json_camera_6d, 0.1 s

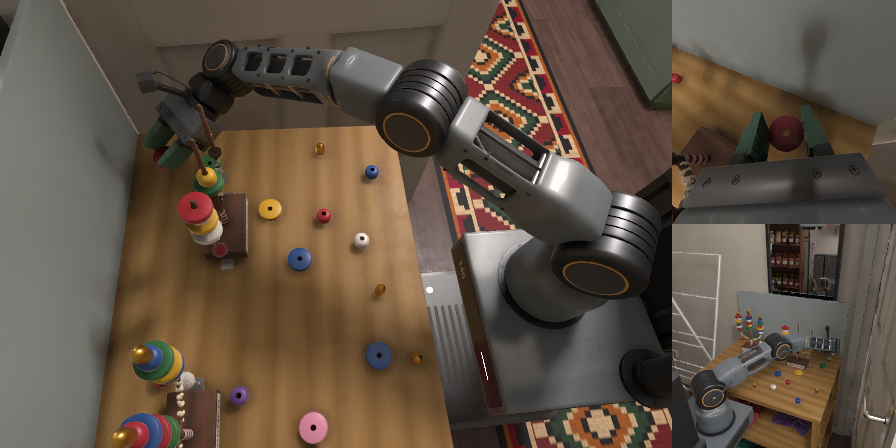R -304 -125 730, -69 70 19, -64 -71 31, 41. Base. Camera 716, 6 -44 -90
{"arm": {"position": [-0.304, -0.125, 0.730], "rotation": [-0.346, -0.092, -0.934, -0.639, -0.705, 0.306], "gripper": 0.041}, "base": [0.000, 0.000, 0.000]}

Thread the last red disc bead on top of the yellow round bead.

{"arm": {"position": [-0.266, -0.160, 0.710], "rotation": [-0.360, -0.096, -0.928, -0.619, -0.720, 0.314], "gripper": 0.031}, "base": [0.000, 0.000, 0.000]}
